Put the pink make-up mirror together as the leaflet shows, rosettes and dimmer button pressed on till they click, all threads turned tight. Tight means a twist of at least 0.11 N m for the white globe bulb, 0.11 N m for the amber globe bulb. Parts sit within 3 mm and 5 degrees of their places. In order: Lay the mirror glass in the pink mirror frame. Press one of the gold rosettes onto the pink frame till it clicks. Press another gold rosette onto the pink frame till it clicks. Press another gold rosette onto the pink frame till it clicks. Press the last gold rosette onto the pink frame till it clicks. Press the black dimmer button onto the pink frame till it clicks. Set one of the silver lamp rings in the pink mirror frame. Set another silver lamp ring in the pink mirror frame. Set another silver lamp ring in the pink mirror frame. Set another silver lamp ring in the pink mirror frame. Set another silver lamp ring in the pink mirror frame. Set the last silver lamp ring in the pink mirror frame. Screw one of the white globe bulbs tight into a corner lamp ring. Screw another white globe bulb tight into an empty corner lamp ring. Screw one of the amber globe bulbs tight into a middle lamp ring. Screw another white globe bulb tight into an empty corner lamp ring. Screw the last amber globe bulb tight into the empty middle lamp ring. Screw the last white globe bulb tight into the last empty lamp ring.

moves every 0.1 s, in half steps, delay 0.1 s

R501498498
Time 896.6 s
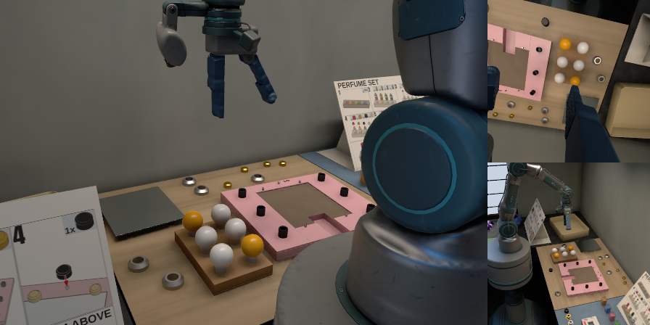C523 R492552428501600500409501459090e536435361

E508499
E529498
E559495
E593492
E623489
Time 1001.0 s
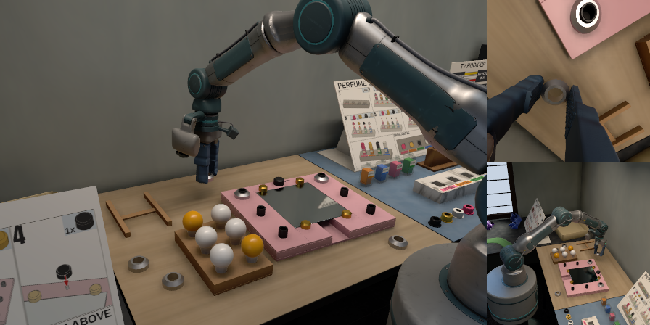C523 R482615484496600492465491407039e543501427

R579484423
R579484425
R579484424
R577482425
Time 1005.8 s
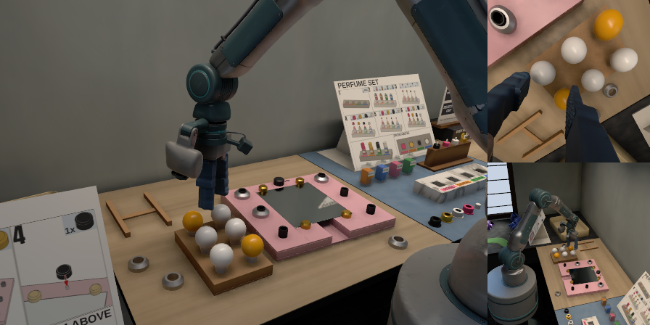C523 R481604429497600492463491408057e545479397

R410498436
R410496436
R413500437
R426510447
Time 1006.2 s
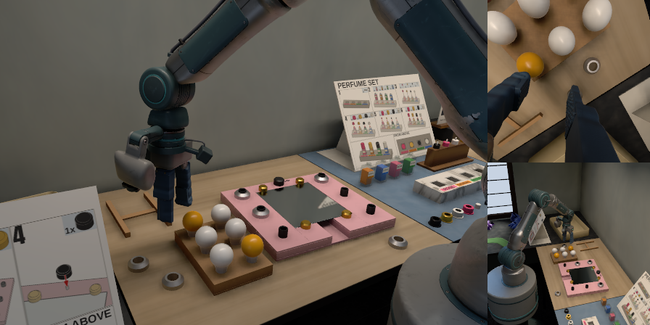C523 R461604416497600492463491408057e535485392

R444526459498502501500
R468546476
R486558488
R497554497
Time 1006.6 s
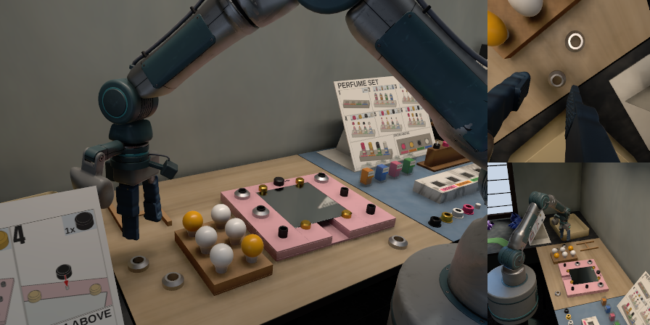C523 R451611409498600491462491408057e527493390

R501540497
R504522498
hold
R503496501501500502500
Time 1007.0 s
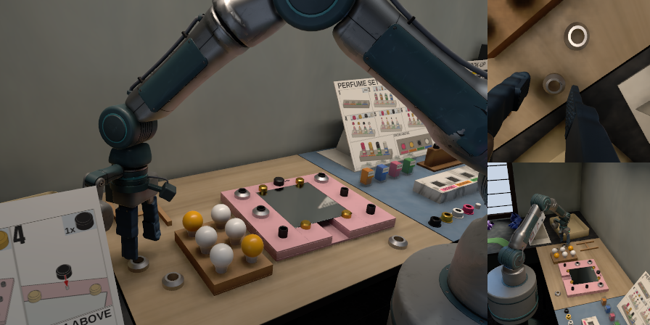C523 R451619409497600491462491408057e525496391

R503496501
hold
R502502499
R497520499
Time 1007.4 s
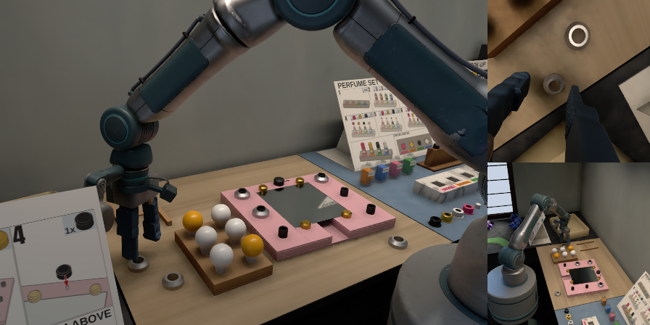C523 R451619409496600491462491408057e525496391

R496540500
R496548500
R498538501
R502520499
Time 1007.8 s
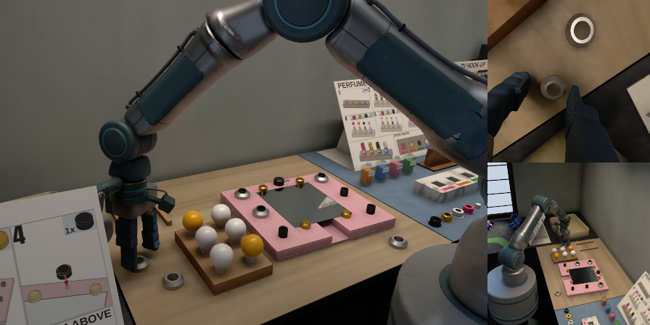C523 R449627409497600491462491408057e521501392

hold
R504498498500500500460
R504498498500500500460
R504498498500500500460
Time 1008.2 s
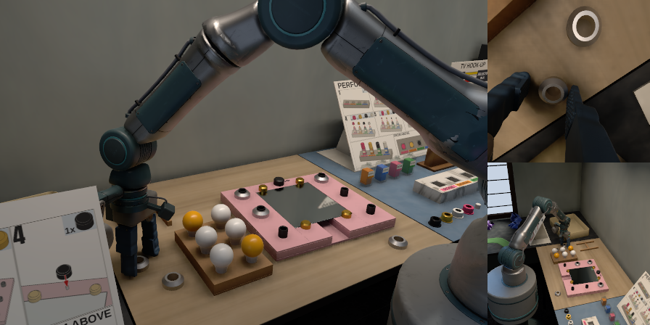C523 R450628409497600492462491408053e521502392

R501498497500500500460
R502498499498500501490
R502498499498500501490
R504498500500500500490
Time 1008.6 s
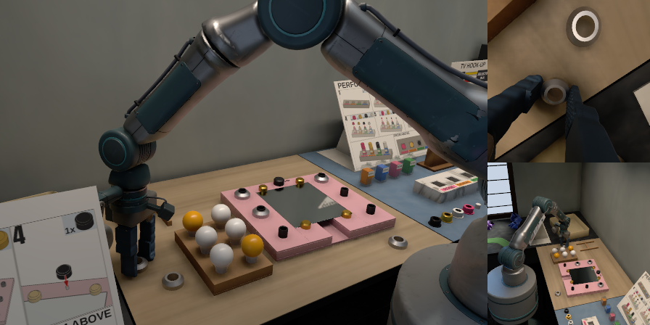C523 R450628409497600491462491408040e521502392

R502498499
hold
hold
hold
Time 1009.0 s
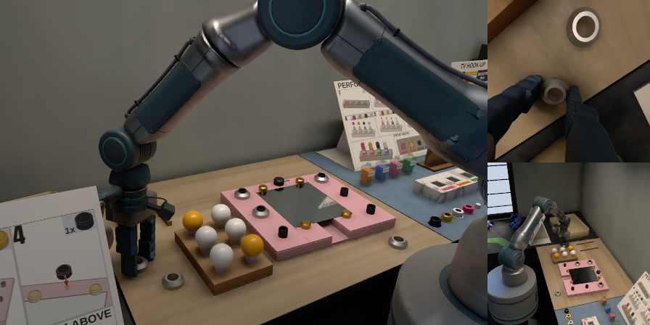C523 R450629409497600492462491408040e521502392

hold
R502466499
R504434498
R506408499
R512408502
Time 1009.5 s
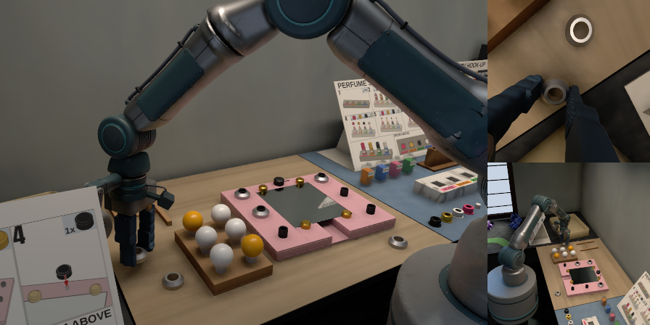C523 R450618409496600492462491408040e525496391

R522418506
R542434510
R568456516
R588474523500498500500
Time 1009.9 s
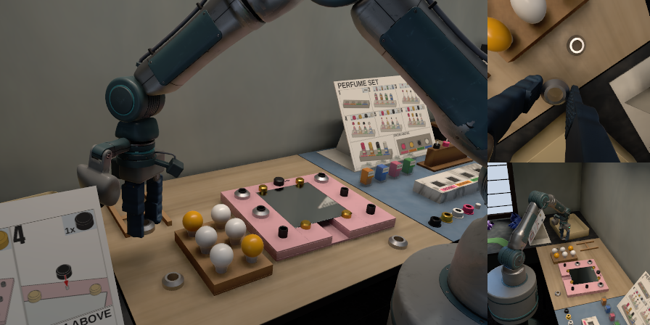C523 R457605411496600492462491408040e534486390

R604488529
R611494531
R615498530
R615498530
